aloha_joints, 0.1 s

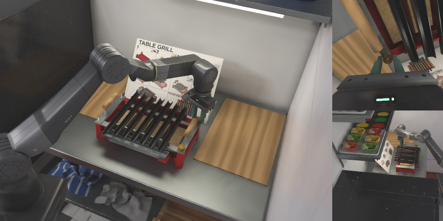R joints 48 63 35 0 82 169, 493 -575 114, 1 0 -100, 60 80 0, 31. Torso joints 470. Base. Camera -566 -554 982, 78 8 -62, 15 -99 6
[0.835, 1.105, 0.603, 0.003, 1.424, 2.945, 0.28, 0.470, 0.000, 0.000, 0.000]

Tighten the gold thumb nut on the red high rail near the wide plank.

[0.836, 1.104, 0.605, 0.001, 1.425, 2.950, 0.33, 0.470, 0.000, 0.000, 0.000]
